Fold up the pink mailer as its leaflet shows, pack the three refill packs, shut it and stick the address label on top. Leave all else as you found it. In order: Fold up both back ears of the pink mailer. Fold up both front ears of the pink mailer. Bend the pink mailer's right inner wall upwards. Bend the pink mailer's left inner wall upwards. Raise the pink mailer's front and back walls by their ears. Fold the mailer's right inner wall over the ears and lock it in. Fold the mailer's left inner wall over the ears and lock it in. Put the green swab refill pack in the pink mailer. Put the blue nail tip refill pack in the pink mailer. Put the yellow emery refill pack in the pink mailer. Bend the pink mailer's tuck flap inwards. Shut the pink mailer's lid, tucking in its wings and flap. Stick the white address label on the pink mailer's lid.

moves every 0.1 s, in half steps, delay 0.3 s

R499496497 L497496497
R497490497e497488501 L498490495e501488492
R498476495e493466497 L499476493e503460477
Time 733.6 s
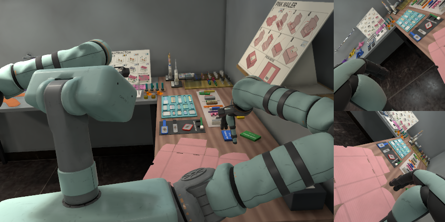C523 R544604443500600500484500599081t513490603i518589604m503590605e579562353 L449576448500600500516500401081t513510603i518411604m503410605e383549403

R499460493503500499500e492446494 L499460493503500499500e505440467
R499448493e493438495 L499448493e508434466
R499448493e497444501 L499448493e509440474
R499454497e502450505 L497454497e509448480
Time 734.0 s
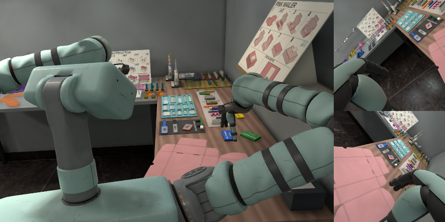C523 R544601443500600500484500599081t513490603i518589604m503590605e578559352 L449573448500600500516500401081t513510603i518411604m503410605e383545401

R499456502e504452506 L497458501e509452484
R499460502e504454506 L497460501e508454486
R498460499e505456504 L497460501e507456488
R496458498e504456506 L496458498500500500500e507456488
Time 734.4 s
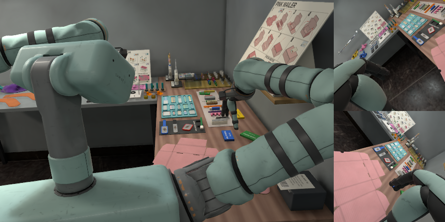C523 R544590442500600501484499599081t513490603i518589604m503590605e577546351 L450562447500600501516501401081t513510603i518411604m503410605e385531394

R496460498500500500500e503456508 L496462498e508456491
R498468499e505458509 L498472499e507462494
R498482499e501470507 L497484501e505474498
R498496499500500500500e499488506 L497496501e503490499
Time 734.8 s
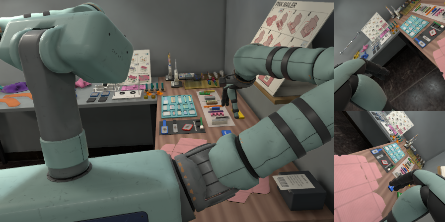C523 R544582442500600501484499599081t513490603i518589604m503590605e577536351 L449553448500600500516500401081t513510603i518411604m503410605e386520391

Re498500504
hold
hold
L498494495500500500500
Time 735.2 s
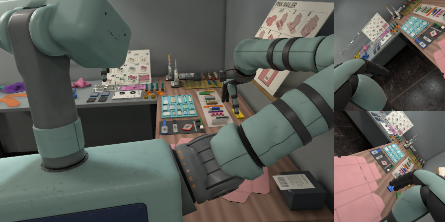C523 R544579443500600500484500599081t513490603i518589604m503590605e578529353 L449551448500600500516500401081t513510603i518411604m503410605e387514390

B501501498
B502504494
B505509487
B508514481
